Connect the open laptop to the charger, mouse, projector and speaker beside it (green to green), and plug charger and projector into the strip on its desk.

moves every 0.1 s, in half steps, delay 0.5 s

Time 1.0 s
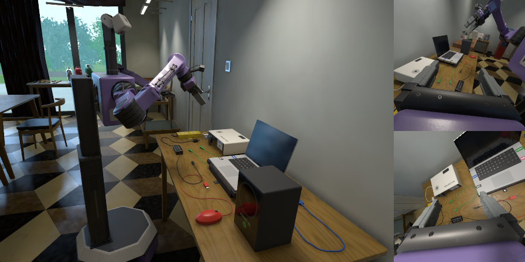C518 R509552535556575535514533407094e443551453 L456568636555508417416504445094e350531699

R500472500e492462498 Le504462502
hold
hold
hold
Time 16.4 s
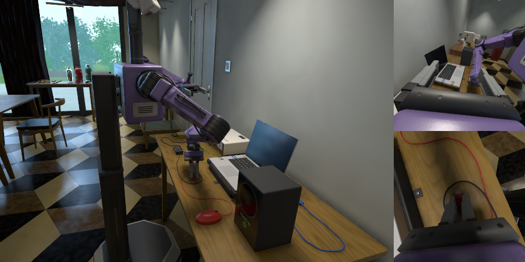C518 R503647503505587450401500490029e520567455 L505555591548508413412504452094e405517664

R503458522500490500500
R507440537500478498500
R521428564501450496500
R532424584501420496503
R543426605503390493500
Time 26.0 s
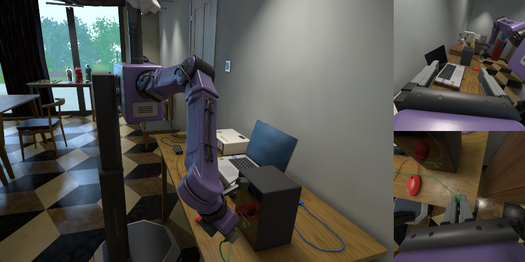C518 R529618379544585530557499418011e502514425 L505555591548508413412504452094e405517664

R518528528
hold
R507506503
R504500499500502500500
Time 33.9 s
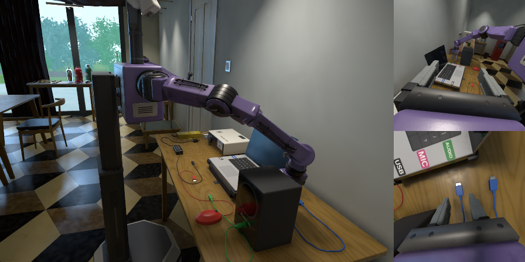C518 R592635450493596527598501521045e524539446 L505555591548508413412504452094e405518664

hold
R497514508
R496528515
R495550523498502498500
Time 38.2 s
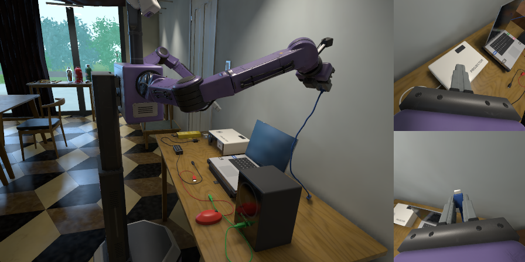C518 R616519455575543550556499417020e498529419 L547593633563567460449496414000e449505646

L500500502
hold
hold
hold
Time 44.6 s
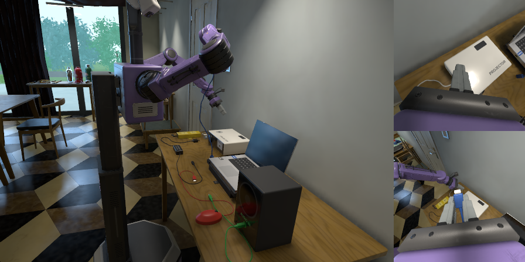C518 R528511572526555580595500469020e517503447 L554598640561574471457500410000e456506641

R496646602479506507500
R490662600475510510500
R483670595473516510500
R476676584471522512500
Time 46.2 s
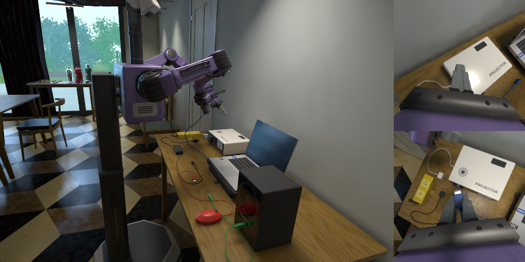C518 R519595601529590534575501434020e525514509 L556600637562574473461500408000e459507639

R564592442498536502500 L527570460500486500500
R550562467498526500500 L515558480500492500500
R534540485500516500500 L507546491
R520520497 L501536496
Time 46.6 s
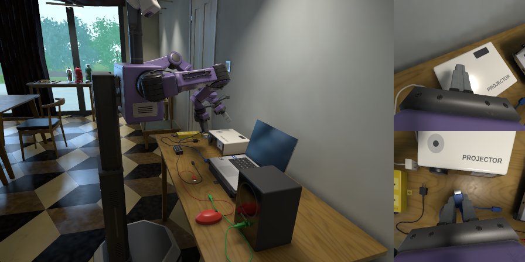C518 R519618592524595517556501417020e526525512 L563609627564574481472499404000e465512634

R510508501 L500532498
R506502501 L500532500
R504500501 L500530500
L500532500
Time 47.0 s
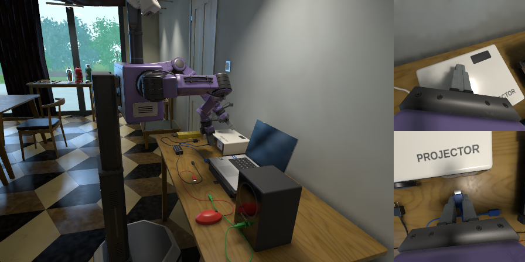C518 R529634582524597510536500407020e528534509 L568620620565574487481500402000e471521628

L500534498
R507504503
hold
hold
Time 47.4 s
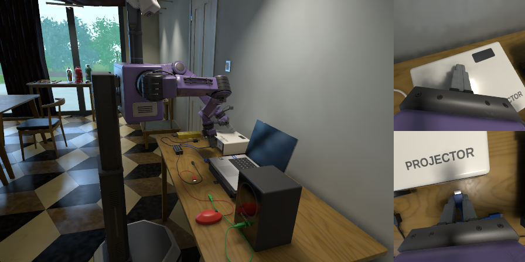C518 R531637582525596509533500406020e528536509 L568624619566574488482500402000e472526629

hold
hold
R509504505
R513506506
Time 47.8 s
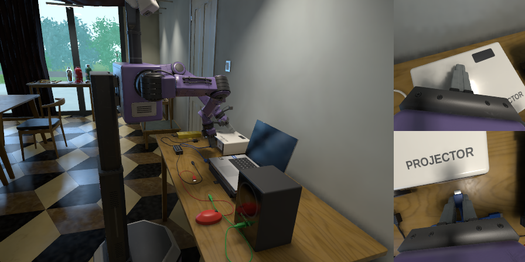C518 R531637582525596509533500406020e528536509 L568624619567573488482501402000e471527630

L500534500
hold
hold
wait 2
R509504505
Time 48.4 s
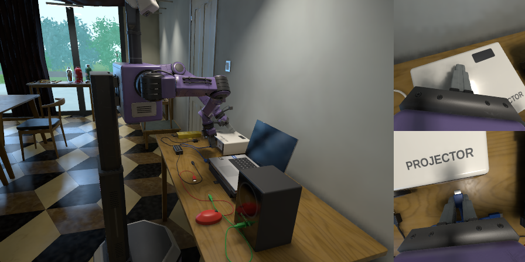C518 R531637582525596509533500406020e528537509 L568624619567573488482501402000e471527630

R513504506
R517506508
R517506508498502502500
R517506508
R519504507
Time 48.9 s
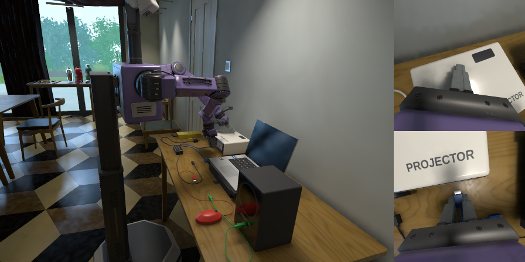C518 R532637582525596509533500406020e528537509 L568624619567573488482501402000e471527630

R519504507
R519504507
R521504507
R521504507
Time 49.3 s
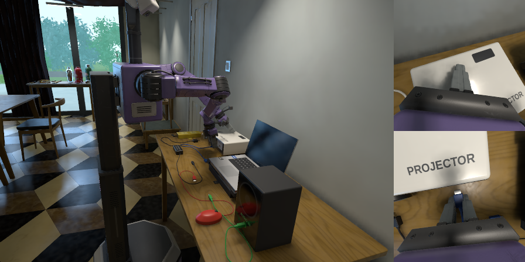C518 R533637583525597509533500406020e528537509 L568624619567573488482500402000e471527630

R521506507
R523504509
R525504508
R528504510
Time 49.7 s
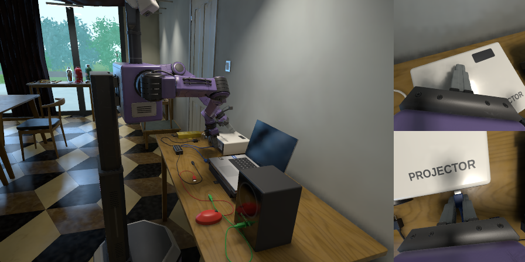C518 R535637583524597508532500405020e528538510 L568624619567573488482500402000e471527630

R532504512
R534506513
R538506513
R540506514 L500534500499500506500
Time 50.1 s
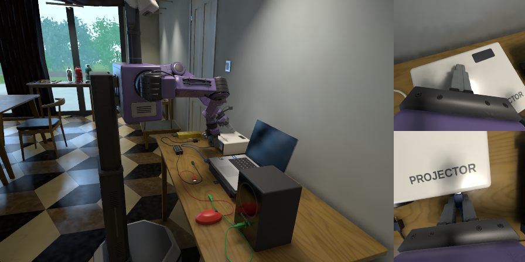C518 R536637584523597508532500405020e528538510 L568624619568573488482501402000e471527630

R538504513
R542504514
R509506505500500498500 L509510505498500502500
hold
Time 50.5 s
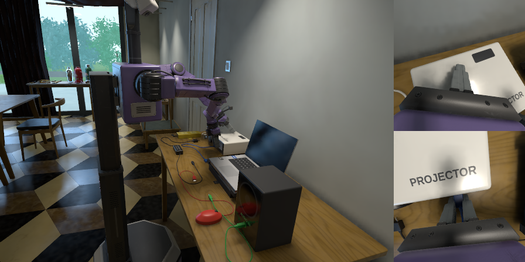C518 R537637584523597507532500405020e527539510 L568624619568573488482501402000e471528630

hold
hold
hold
hold
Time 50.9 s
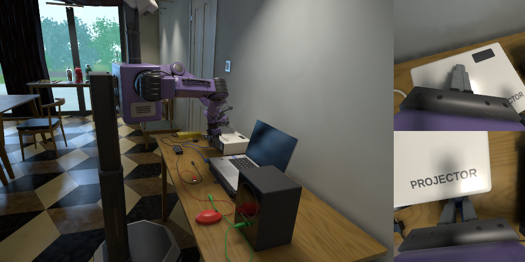C518 R538637584522597507533499406020e527539510 L568624619568572489482501402000e471528630

R503504504502498498500
R498504502
hold
R496504503502500500500
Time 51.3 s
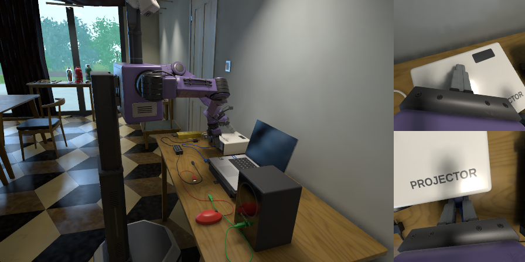C518 R538637584523597507532499405020e527538510 L569624620567573488482500402000e471527630

hold
hold
hold
hold
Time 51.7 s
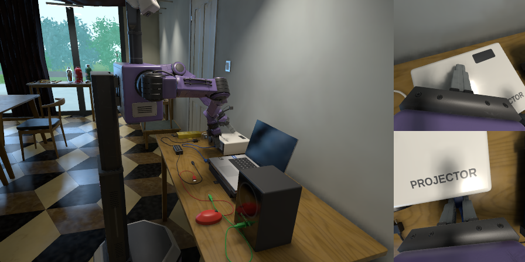C518 R538637584524597507533499405020e527538510 L569624620567573488482500402000e471527630

R502502502500500500500
hold
hold
hold
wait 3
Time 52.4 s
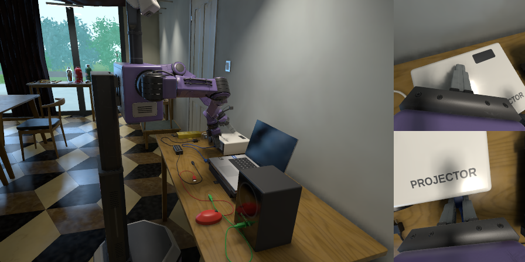C518 R538637584525597508532499405020e527538510 L569624620567573488482500402000e471527630

hold
R502502502500500500513
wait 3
R502500500
R498492500500500502500
R493480497
R488464488500496502500
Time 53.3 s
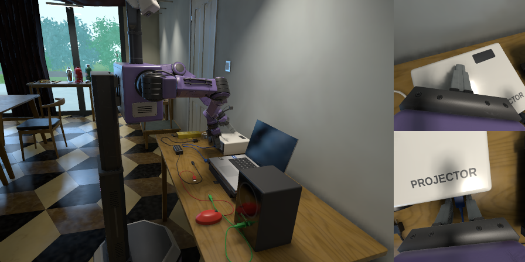C518 R538637584525596508532499405033e527538510 L569624620567573488482500402000e471527630

R486454472499490504500 L504506501
R485454438499474506500 L502488502
R484464403499456506500 L502472502
R487474370501430504500 L498460502
R485478353504408501503 L488456498502502500500
R486476348510390499500 L470450490502506502500
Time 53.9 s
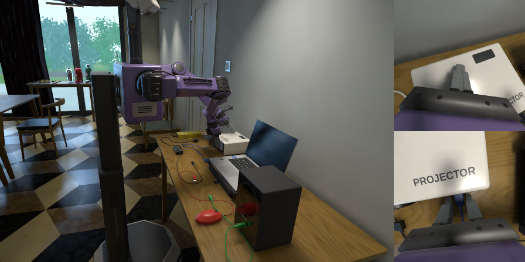C518 R537635584525597508533500405033e528536509 L569624620568573488482500402000e471527630

R486476350514382496500 L454448476505514503513
R488478348515384494500 L433454445505526507500
R485484341515396494500 L417466413508542511518
R481490329513414494500 L402482379512556514500
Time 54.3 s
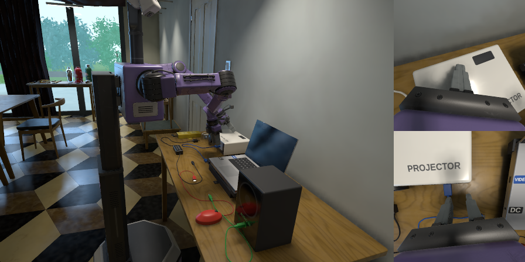C518 R535628569520597513555501416033e533527489 L570621620567573488482500402000e471522630

R477498326512434496500 L395496362514564516511
R475504342508452497500 L400508367512560516500
R476508362506468499500 L412516383512554516500
R478510378502478500500 L423522400510548515509
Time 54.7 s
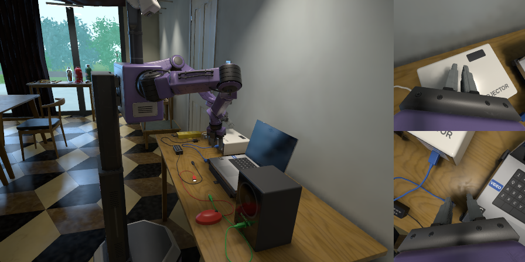C518 R534625549511596526589503455036e531522468 L564614617566574486477502403013e468515631

R480510402502482502500e392556398 L435524416508540513500e513488462
R481510422502486502500e427516442 L446520431505532509500e511492466
R481508438502488502500e469462484 L455518442505528507500e512496470
R485508439500492500500e493428509 L461518451505524507500
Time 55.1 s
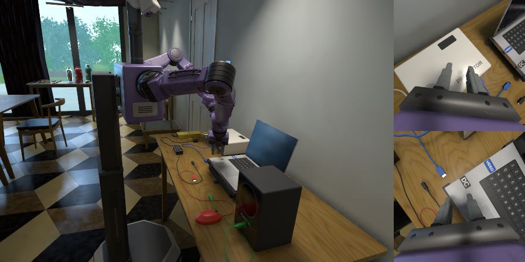C518 R531624520501593536600501495036e515522434 L548612596552580472447505416036e467504625

R491506439498494500500e501420518 L465518455505522507500
R493506436498494500500e499428518 L465518455505522505500
R491506424500494500500e492430517 L458522443505526507500
R487508395500490500500e482428515 L443534423507536509500
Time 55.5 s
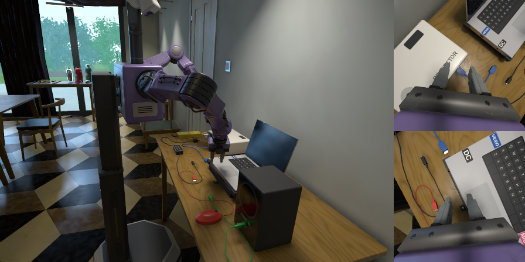C518 R529625506498593537600501504036e502528422 L539615584541585466431505427045e468502620

R482512363502486500500e478422517 L428550407508544511500
R479514339502484498500e479428521 L428562407510544511500
R478518331502484498500e484444518 L438566420508538511500
R483526353502484498500e491474507 L458558447505524507500
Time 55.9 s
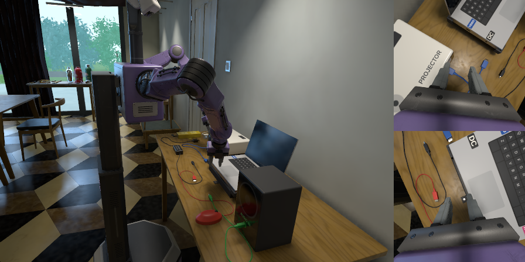C518 R527626497495593537600501509036e501515424 L533618576533587464422504438045e471501614

R487532385e498500498 L478544471503514504500
R492532428500490498500 L488528490
R493528463
R496518484 L500506500
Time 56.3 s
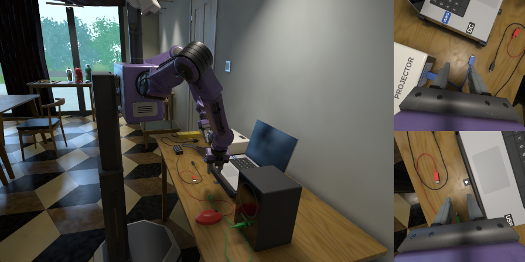C518 R524628480493592538599502515036e499506425 L524624565522590462412502453045e473503607

hold
hold
R500502500
hold
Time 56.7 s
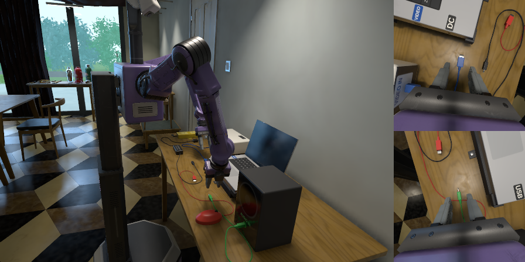C518 R522633459491592538598500522036e498504426 L519632558515591462407500463045e477509602

hold
hold
hold
R498498500
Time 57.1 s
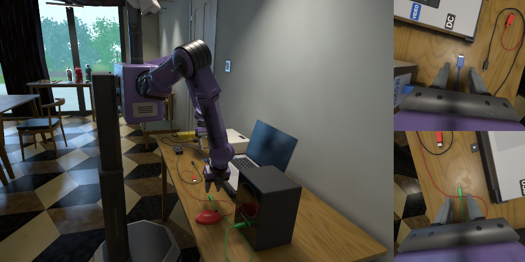C518 R521634458491592537597500523036e498505425 L519632558515591462407501464045e477509602

R494496499
R493496497
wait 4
L499510496
L501524492502500502500
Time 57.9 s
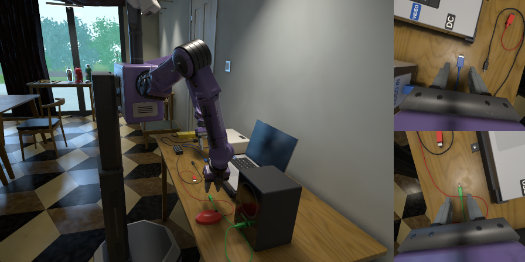C518 R521634458491592537597500523036e497505425 L519632558515591462407501463045e477509602

L500544484502498502500
L501560476503498504500
L503566475502498502500
L501566480502498502500
L500552488
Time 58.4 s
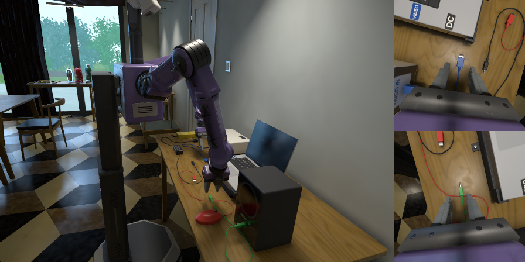C518 R521634458491592537597500523036e497505425 L519633558516591462407501463045e477510601

L499536492
L500520498
hold
hold
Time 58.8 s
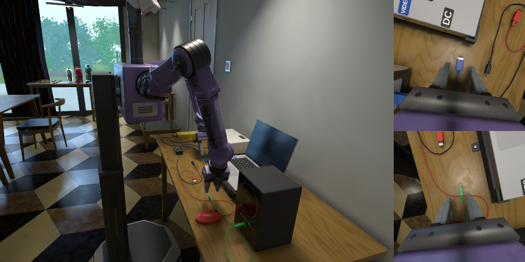C518 R521634458491592537597500523036e497505425 L520642554514592463407500463045e480518597

L500502500500500500489
hold
hold
hold
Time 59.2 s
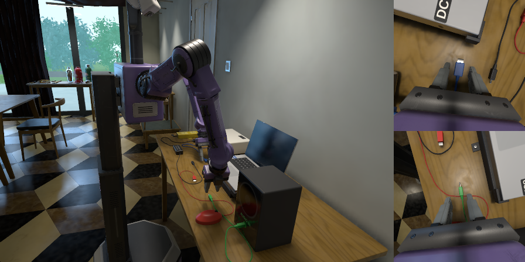C518 R521634458491592537597500523036e497505425 L520647553514592464407500462045e481522596

L500502500500500500495
hold
L498504500500500500471
hold
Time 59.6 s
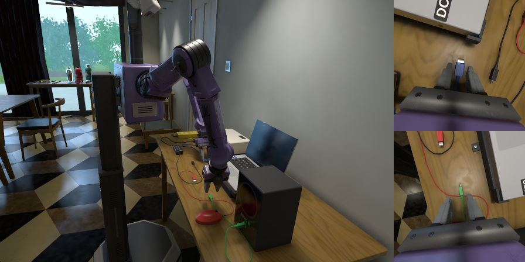C518 R521634458491592537597500523036e497505425 L520647553515592464407500462034e481522596

hold
hold
L498502500
L498490502
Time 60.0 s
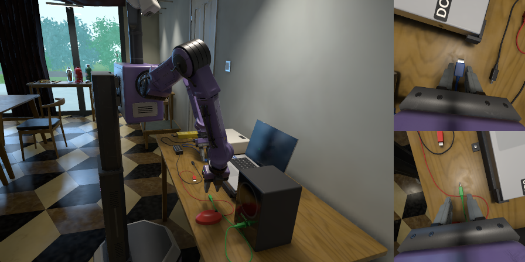C518 R520634458491592537597500523036e497505425 L520647553515592464408500462020e481522596

L501476504
L516456510500502500500
L538442513500504500500
L575442517500506500500e495476493
L610452520500510500500e502510500
L635464525500510500500e507544509
L643476524500510500500e512578514
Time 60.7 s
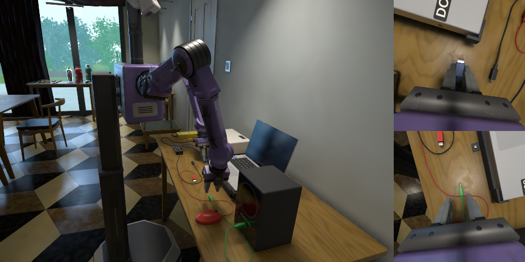C518 R521634458491592537597500523036e497505425 L520647553515592464408500462020e481521596

L628488516500508500500e511592506
L602502506502506500500e508596499
L566510495502504498500e503580493
L537514489e501556492
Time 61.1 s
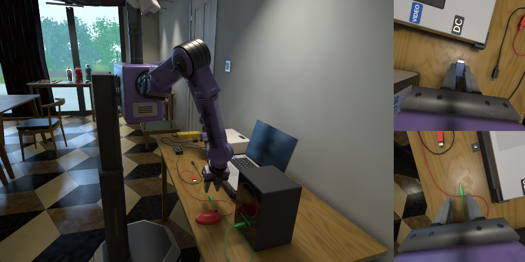C518 R520634458491592537597500523036e497505425 L528638555514592463407500465020e480517595

L516510488e501534496
Le500518502
L503502495
hold
